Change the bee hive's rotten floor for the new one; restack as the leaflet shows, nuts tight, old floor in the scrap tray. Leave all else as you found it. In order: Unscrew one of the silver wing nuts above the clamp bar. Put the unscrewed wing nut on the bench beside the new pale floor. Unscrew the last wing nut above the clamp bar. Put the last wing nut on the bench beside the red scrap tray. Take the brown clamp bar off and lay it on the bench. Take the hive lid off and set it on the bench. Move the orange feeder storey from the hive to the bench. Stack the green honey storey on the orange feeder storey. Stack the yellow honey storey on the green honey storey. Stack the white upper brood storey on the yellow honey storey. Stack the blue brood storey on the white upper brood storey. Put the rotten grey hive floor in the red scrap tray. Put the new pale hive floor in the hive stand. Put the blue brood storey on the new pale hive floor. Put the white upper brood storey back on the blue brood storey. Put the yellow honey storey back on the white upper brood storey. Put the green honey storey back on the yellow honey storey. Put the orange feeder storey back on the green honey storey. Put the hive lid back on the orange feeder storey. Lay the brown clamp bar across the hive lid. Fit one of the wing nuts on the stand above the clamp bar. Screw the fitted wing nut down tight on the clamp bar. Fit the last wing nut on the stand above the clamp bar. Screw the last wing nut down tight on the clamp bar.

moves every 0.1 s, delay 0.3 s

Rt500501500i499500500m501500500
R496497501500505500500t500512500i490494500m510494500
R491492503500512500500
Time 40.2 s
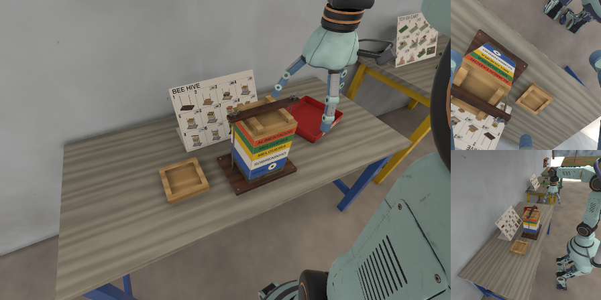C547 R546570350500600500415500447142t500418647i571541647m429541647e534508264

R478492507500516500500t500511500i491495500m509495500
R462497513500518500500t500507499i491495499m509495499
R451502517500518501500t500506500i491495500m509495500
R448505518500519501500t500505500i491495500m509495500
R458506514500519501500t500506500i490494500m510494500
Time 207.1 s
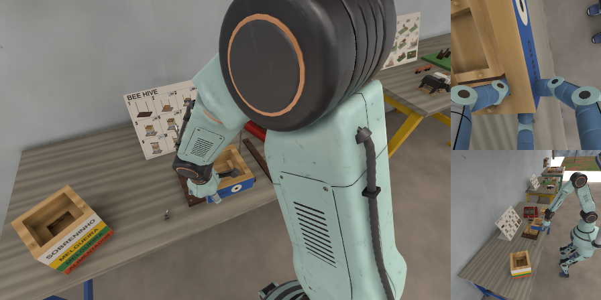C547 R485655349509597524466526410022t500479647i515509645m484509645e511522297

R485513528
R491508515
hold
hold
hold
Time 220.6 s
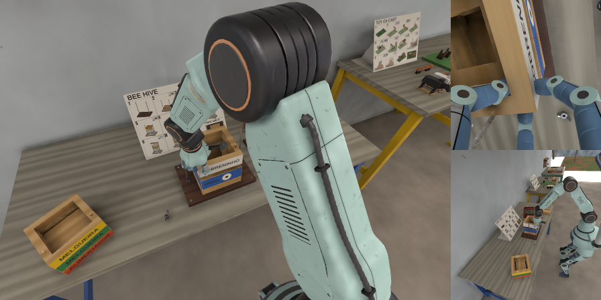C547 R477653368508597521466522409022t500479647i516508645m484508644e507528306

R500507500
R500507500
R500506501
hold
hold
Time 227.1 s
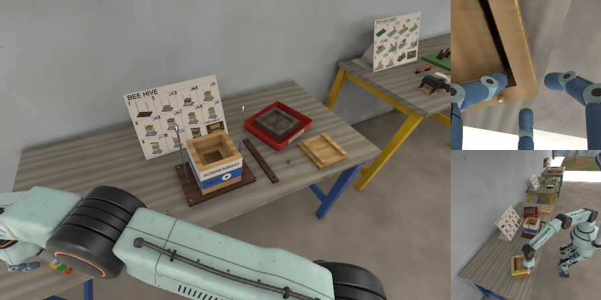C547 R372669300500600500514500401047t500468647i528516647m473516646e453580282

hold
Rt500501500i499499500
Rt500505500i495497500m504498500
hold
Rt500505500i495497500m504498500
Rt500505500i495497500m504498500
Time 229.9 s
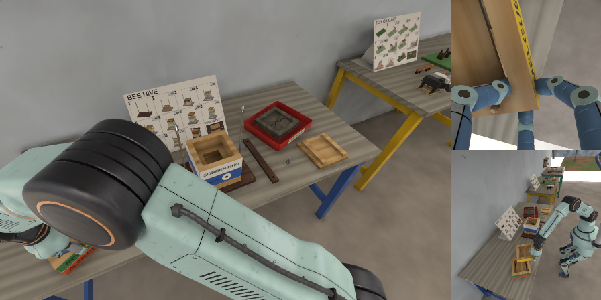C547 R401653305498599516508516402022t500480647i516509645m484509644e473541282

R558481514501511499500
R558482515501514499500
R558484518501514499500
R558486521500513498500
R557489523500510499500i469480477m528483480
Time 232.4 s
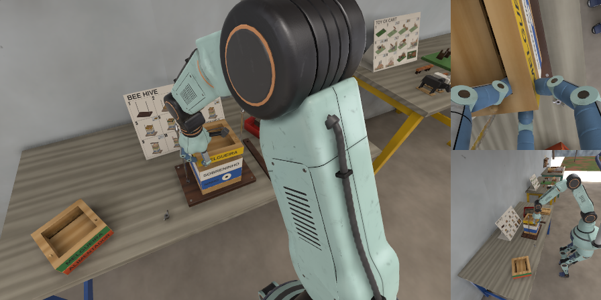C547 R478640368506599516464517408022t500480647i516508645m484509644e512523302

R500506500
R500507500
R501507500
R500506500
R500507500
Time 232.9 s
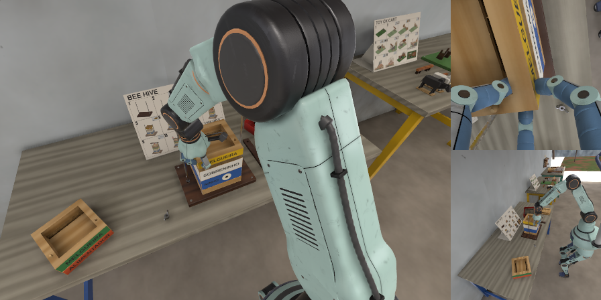C547 R477644368508598519465521409022t500480647i516508645m484509644e510525303

R500507500
R500505500
hold
Rt500531480m526483482
hold
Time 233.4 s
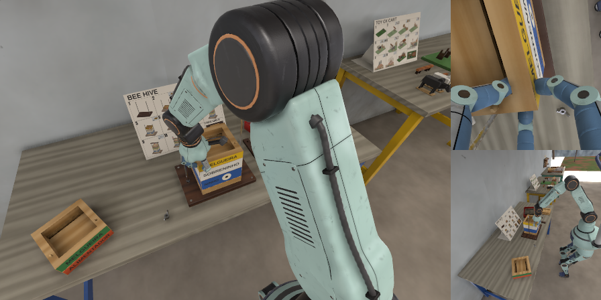C547 R477647368508598520465521409022t500480647i516508645m484509644e509526304

R500499500
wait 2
R500500500
R500501500500500500500t500527484i475482483m523485486
Rt500512494i489491494m510493495
R500502500t500499500i501500500m499500500
Rt500497500i502501500m498501500
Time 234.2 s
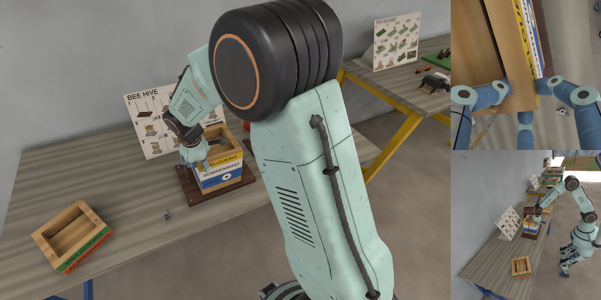C547 R477647368508598519465521409022t500480647i516508645m484509644e509526304

Rt500496500i504502500m496503500
R501502500t500490499i510506500m490506501
Rt500490499i511508500m488508501
R500500500t500494500i508506501m493505502
Rt500499500i503503501
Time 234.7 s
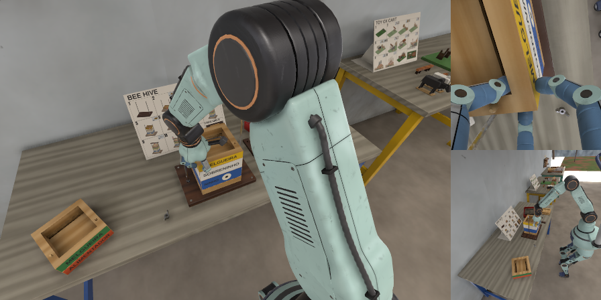C547 R477647368508598519465521409029t500475647i519510646m481510645e509526304

hold
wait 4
R500499500
R500490500
R500480500
R495478496
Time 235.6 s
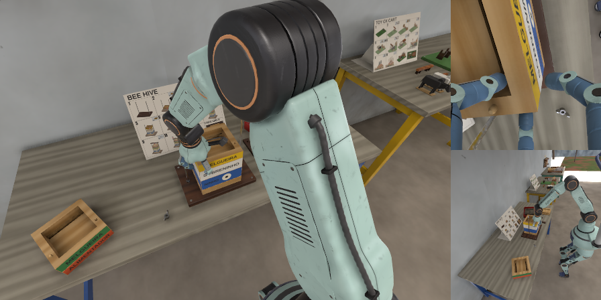C547 R477647368508598519465521409048t500468646i528516647m472516647e509526304

R488481491499499500500
R475487482499497500500
R462493473498496500500
R454498467498495501500
R451502464497494501500
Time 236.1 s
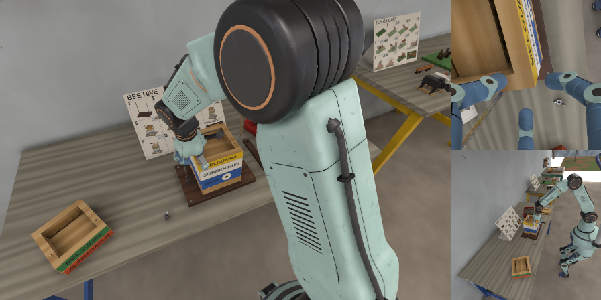C547 R472637364508598519467521408048t500468646i528516647m472516647e510522299

R450504464497494501500
R450507465497493501500
R449511466496492502500
R449514468496491502500
R449517468496490502500
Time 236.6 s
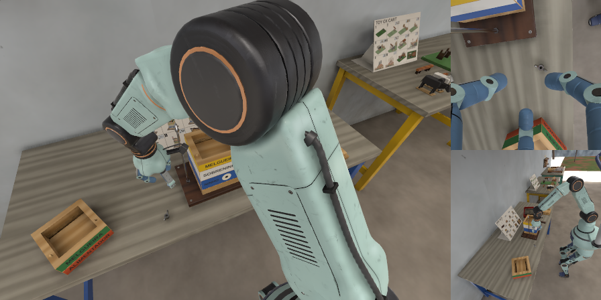C547 R445638345505599516477516404048t500468646i528516647m472516647e499525294

R450519469495490501500
R450521469495490501500
R451522470496491502500
R450522470497492502500
R450522470497493501500
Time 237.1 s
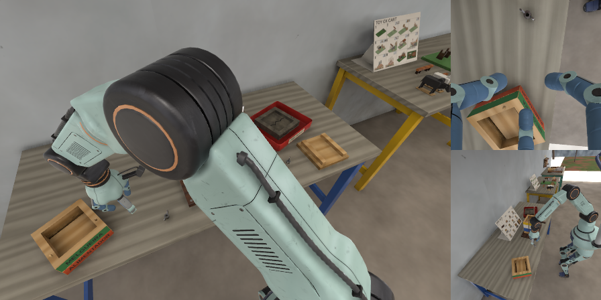C547 R417648327502600508494509401048t500468646i528516647m472516647e482537293

R450523470497494501500
R451523471497495501500
R452522472497495501500
R454523472498495501500
R462521477498496501500
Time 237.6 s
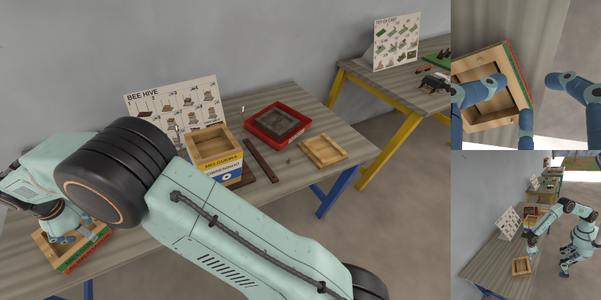C547 R390660311501600503507503400048t500468646i528516647m472516647e464557288

R473518484499497501500
R485512492
R494505498500499501500
hold
hold
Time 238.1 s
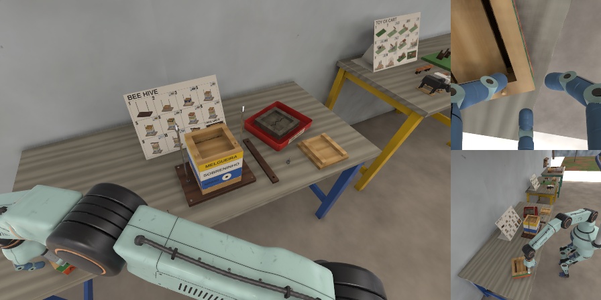C547 R373670300501600501514500401048t500468646i528516647m472516647e453580282

hold
hold
R499512500
R499523500499501500500
R498527500
R498523500
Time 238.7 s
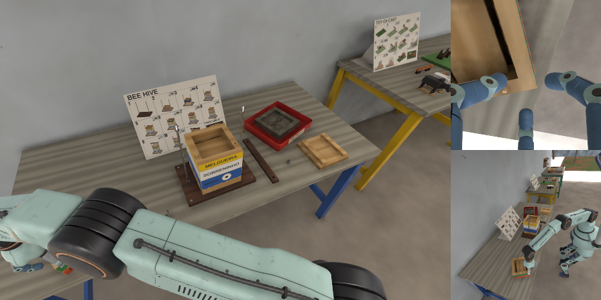C547 R372670300500600500514500401048t500468646i528516647m472516647e453581282

R499514499500500501500
hold
hold
hold
Rt500505500i495497500m505497500
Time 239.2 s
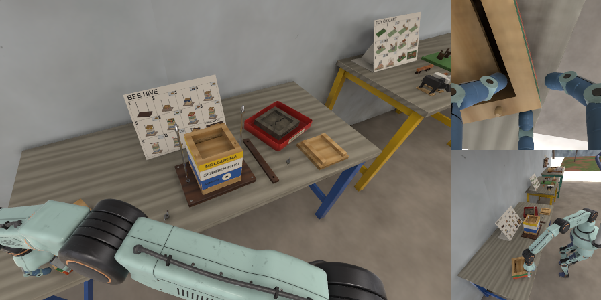C547 R372681300500600499513499401048t500468646i528516647m472516647e452588282

hold
Rm505497500
Rt500505500i495497500m505497500
Ri495497500m505497500
Rt500505500m505497500
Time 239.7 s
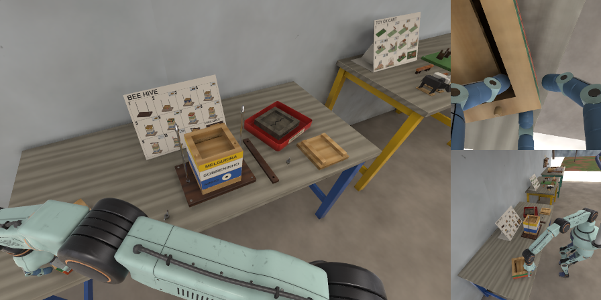C547 R372681300500600500513500401039t500473646i524514647m477514647e452588282

Rt500505500i495497500m505497500
Rt500505500i495497500m505497500
Rt500499500i495497500m501499499
Rt500510496i487492493m514492493
Rt500520490i476486484m526485483
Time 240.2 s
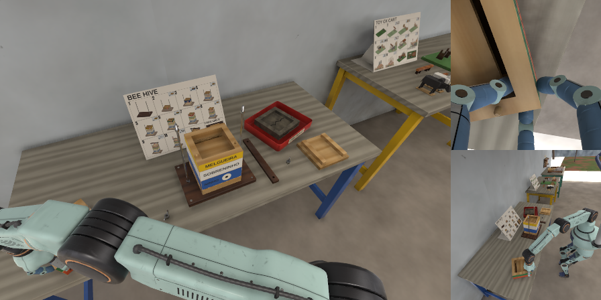C547 R372681300500600499513500401026t500478647i518511648m482511648e452588282

R500500501t500521490i475486483m526485483
Ri476486484
hold
R500498500501500500500
R500490498507500501500
R501481497513500502500
R507475497512500502500t500521489i475486483m525485483
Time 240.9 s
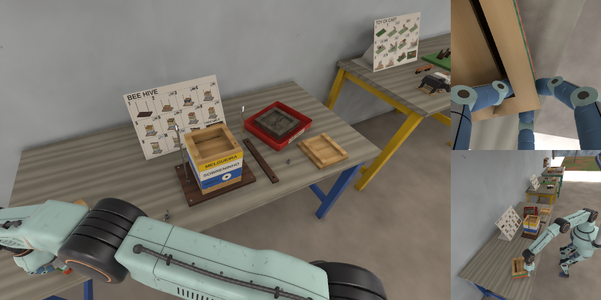C547 R372681300500600500513500401022t500480646i516510647m484510646e452588282

R514474500508501501500t500525486i473485481m527484482
R527471504505502500500t500528483i470484478m529483479
R539470507502503500500t500529482i470483477m531483478
R547469510501503500500t500528483
R551470511501503499500
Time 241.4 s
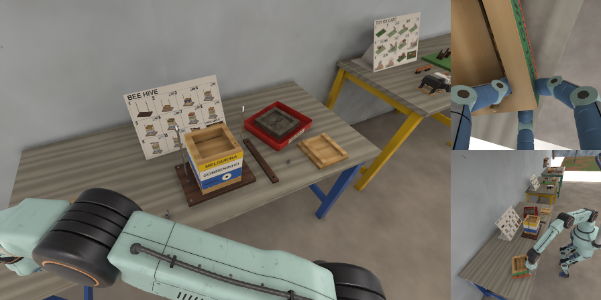C547 R376670300497599516512516402022t500479647i516508645m484508645e457567279

R553470511500504499500
R553470511500504499500
R552470512501505499500
R552471512501507499500m530482478
R553471512500508499500
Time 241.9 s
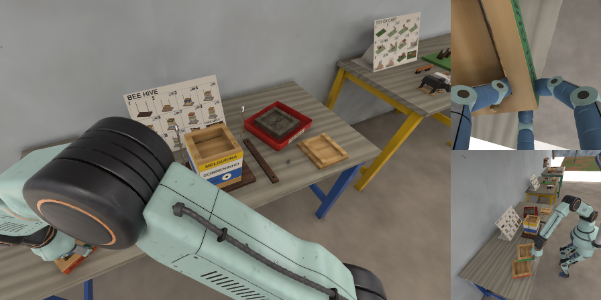C547 R403654305497599516506516402021t500479647i515509645m485509645e476539282

R552471512500509498500
R553472514501510498500
R554474516501510499500t500529482
R554478518500509499500
R554482520500509499500
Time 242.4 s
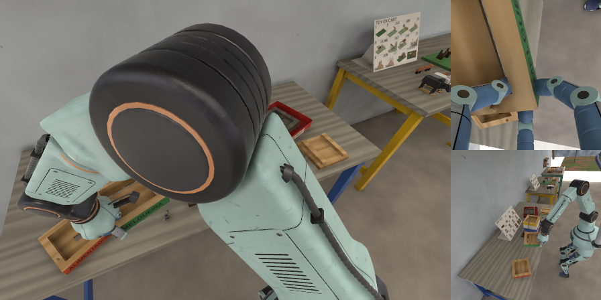C547 R431639311500599516493516402021t500479647i515509645m484508645e499521282

R555486523501508499500i471482478m530482479
R555489525501507498500
R554491527501507498500
R552492530501507499500
R547494537501506499500
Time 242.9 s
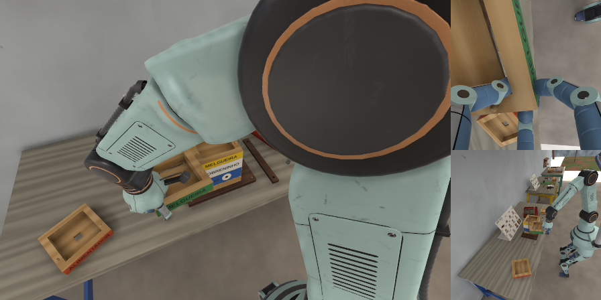C547 R461629322502599516477516404021t500479647i515509645m484508645e520512278

R538496543501505498500
R520498549501504498500
R503500554502503499500
R488503555
R481505551
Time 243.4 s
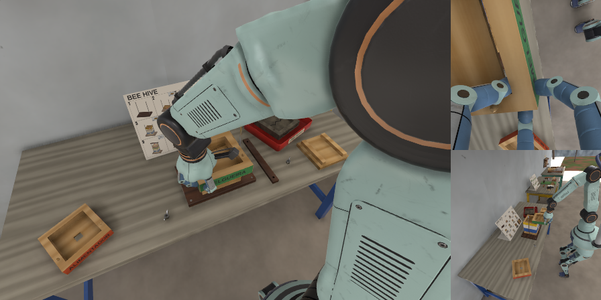C547 R485626341504599515467515407021t500479647i515509645m484508645e526511280

R481507540501500499500t500529481i472481478m529482479
R486508529
R492505516
hold
hold
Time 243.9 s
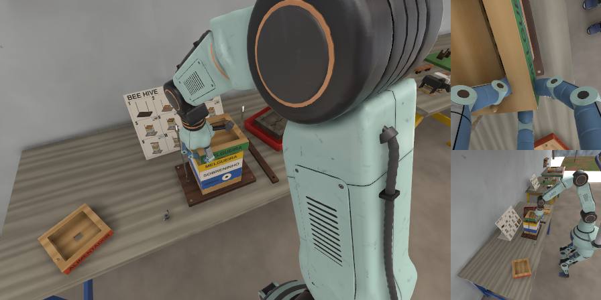C547 R479629365506599514465515408021t500479647i515508645m484508645e516520297

R500500500502500500500
hold
Rm528482480
hold
R500504499503501499500
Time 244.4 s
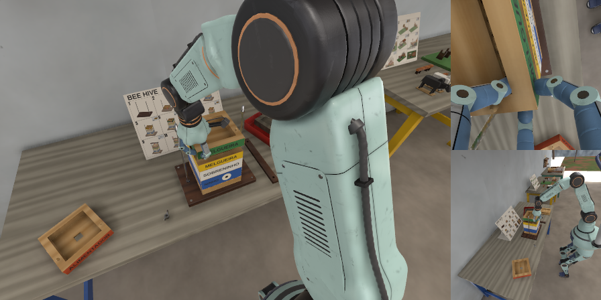C547 R478630368505599516465516408021t500479646i515508645m484508645e515520298

R499509499504501499500
R499510499
R500508500
R500507500
R500506500t500530481i473481479
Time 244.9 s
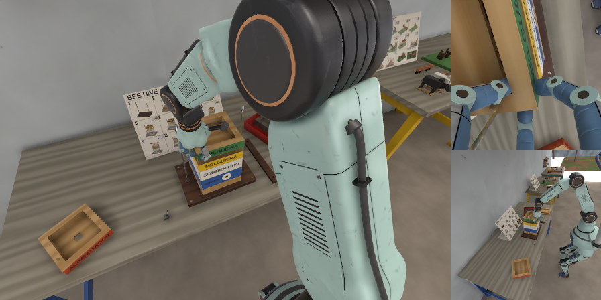C547 R477633368506598518464519409021t500479646i515508645m484508645e514521298

R500507500
R501508500
hold
Rm528481481
hold
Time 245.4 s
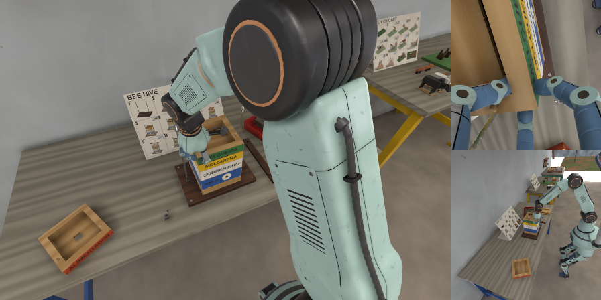C547 R477638368506598518464519409021t500479646i515508645m484508645e513522300

hold
R500499500
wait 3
R500501500500500500500t500520489i483487489m517488490
Rt500504499i497498499m503498499
R501502501t500498500i501501500m499501500
Rt500497500i503502500m497502500
Rt500493499i507504500m492504500
Rt500490499i511507500m489507500
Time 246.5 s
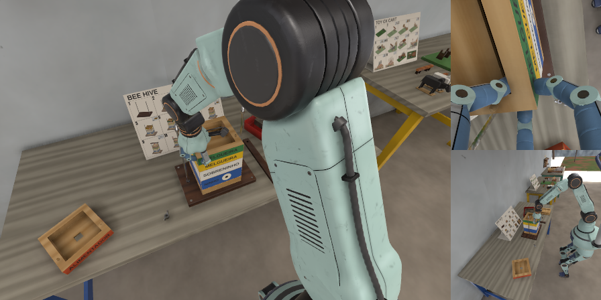C547 R477638368506598518464518408024t500477647i516508645m483508646e513522300

Rt500492500i510506501
Rt500497501i506504501m495504501
Ri502501501
Rt500501500
hold
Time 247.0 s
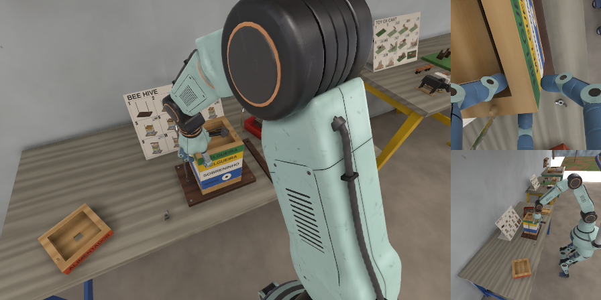C547 R477638368506598518464519409047t500467646i527515646m473515646e513522300

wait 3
R500495500
R500486499
R498479498
R493478495
R485483490499499500500
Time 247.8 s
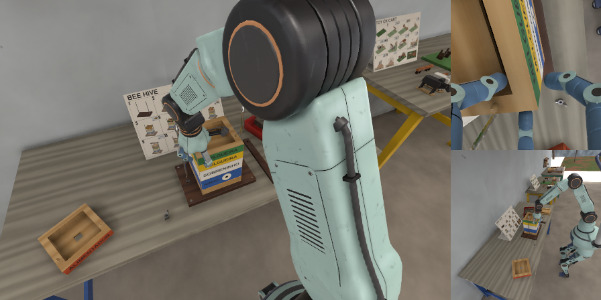C547 R477635368506598518464519409048t500468647i528516647m472516647e514521299

R472491481499497500500
R461497473499496500500
R454503469498495500500
R452508467497494501500
R452514468497494501500
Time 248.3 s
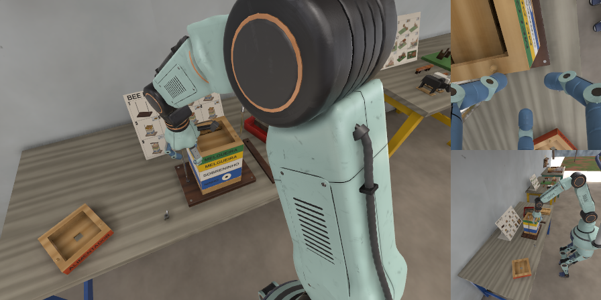C547 R466628360505598518468519407048t500468647i528516647m472516647e512520294

R453518469497493501500
R453522470497493501500
R454525471497493502500
R455527471496491502500
R455527471496490501500
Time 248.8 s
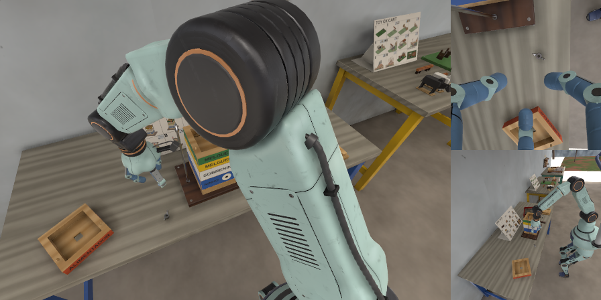C547 R440636343503599514479514403048t500468647i528516647m472516647e498526294

R455527472495489501500
R455527472495488501500
R456527472496490501500
R455528472497492501500
R454528472498494501500
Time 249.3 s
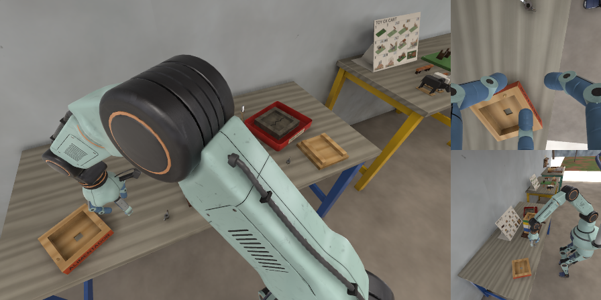C547 R415650327501600506498506400048t500468647i528516647m472516647e481539294

R455528472498495501500
R456528472498496501500
R456528473499497501500
R458528474499497501500
R462527477499497501500
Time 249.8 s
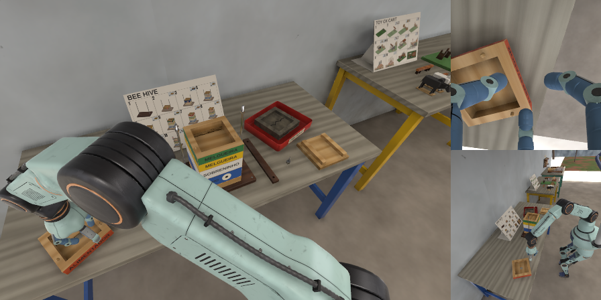C547 R390666311501600502509502400048t500468647i528516647m472516647e463560289

R471523482499498501500
R482516489
R492508496500499501500
hold
hold
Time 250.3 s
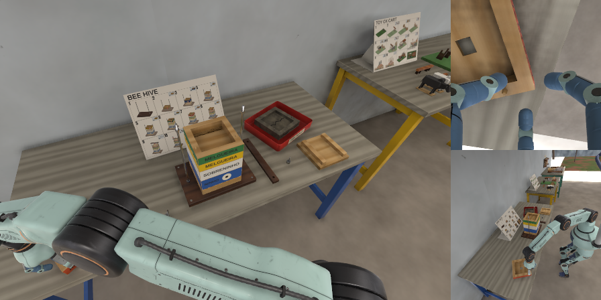C547 R373678300501600500513500401048t500468647i528516647m472516647e452585282

hold
R499512500
R498524500
R499528500
R499522501
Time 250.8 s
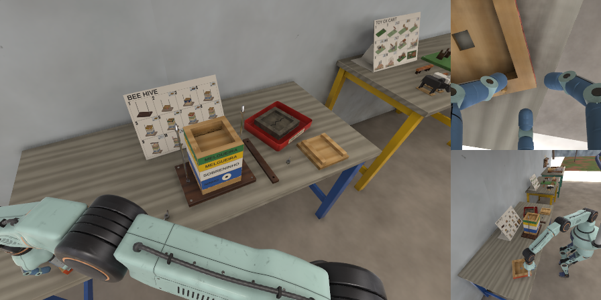C547 R372681300500600500514500401048t500468647i528516647m472516647e452587282

R499513501
R500505500
hold
hold
Rt500505500i495498500m505497500
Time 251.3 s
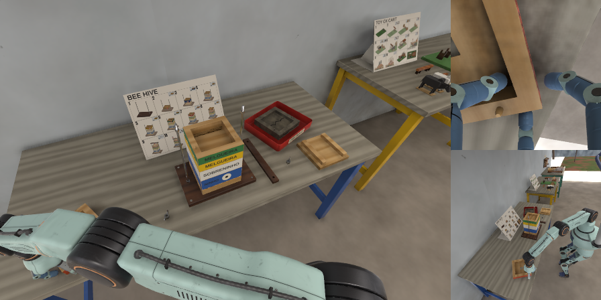C547 R372690300500600500514500401048t500468647i528516647m472516647e451595282

hold
Rt500505500i495498500
Rt500505500i495497500m505497500
Rt500505500i496497500m505497500
Rt500505500i496497500m505497500
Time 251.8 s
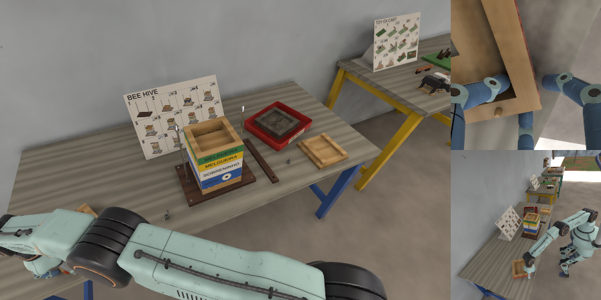C547 R372690300500600500514500401039t500473646i524514647m476513647e451595282

Rt500505500i495497500m505497500
Rt500505500i495497500m501500500
Rt500505500i499500499
Rt500509496i487492493m514492493
Rt500517491i477486485m525485485
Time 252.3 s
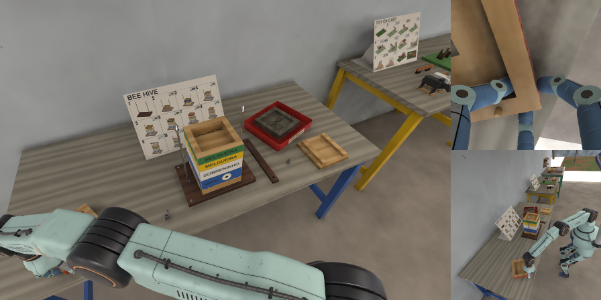C547 R372690300500600500514500401027t500479647i519511648m480511647e451595282

Rt500519489i474485483m527484482
Ri475486484m525485484
hold
R500498500501500500500
R500489498508500501500
R501479496514500502500
R505471499513501502500t500520489i475486484m526485483
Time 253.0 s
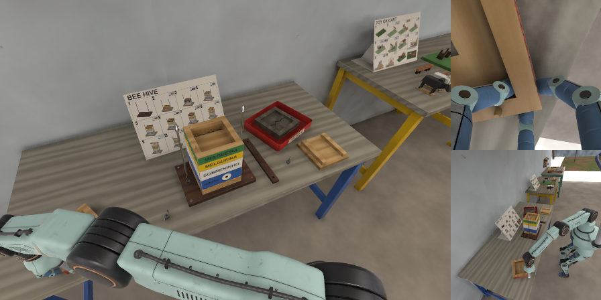C547 R372690300500600501514501401023t500481646i517510646m483510646e451595282

R510466504508501501500t500524486i472485482m528485481
R519459512504501500500t500526484i470484479m531483478
R528453517502502500500t500528483i469483478m532482477
R532450520501503500500
R534450522500503499500t500527483
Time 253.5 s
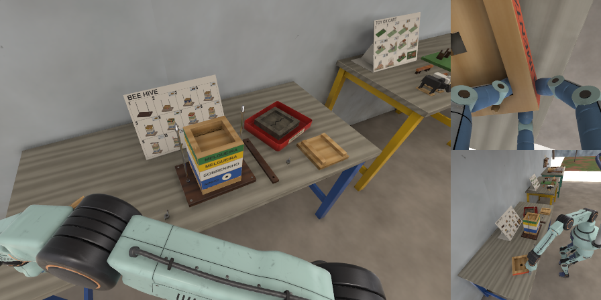C547 R377674302498598517513518402022t500480646i517509645m484509645e455572279

R534449522500503499500
R535449522501503499500
R535449523501504499500
R535451523500504499500
R536451523500504499500
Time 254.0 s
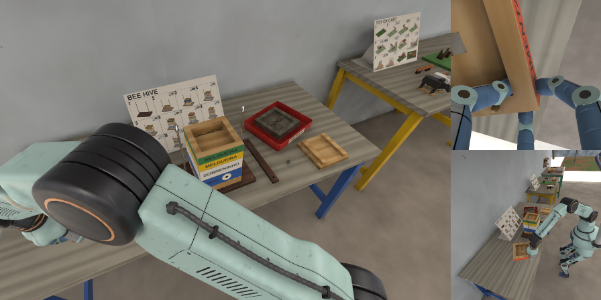C547 R395647313498598518507518402022t500481646i516509645m484509645e471545284

R536450523501504499500
R536451523501505499500
R537452523501505499500
R539454525500505499500
R541457527500506499500
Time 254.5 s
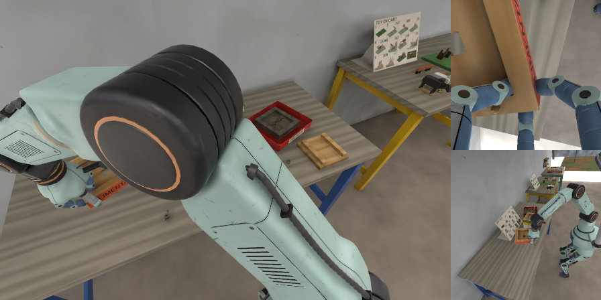C547 R414621326499598518499518402022t500481646i516509645m484509645e490527286

R544463529501508499500m531481478
R546470531501509499500
R549478534501509499500
R552486536501509499500
R552494536501510499500
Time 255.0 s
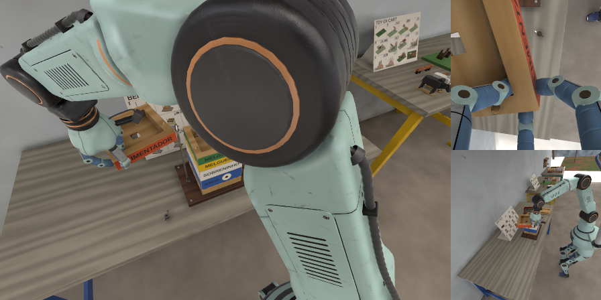C547 R437600340502598517487517402022t500481646i516509645m483509645e508518285

R552500536501510499500t500528483i470482479
R550504535501509499500
R547507534501509499500
R535513526501506499500
R523521518501503499500
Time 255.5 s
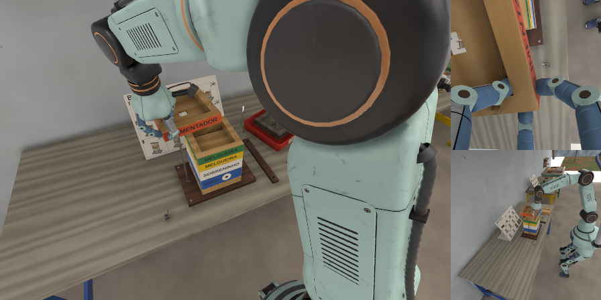C547 R465598359505599516470517406022t500481646i516509645m483509645e519515286

R512534510
R506544506
R503542503
R501533501
R500518499
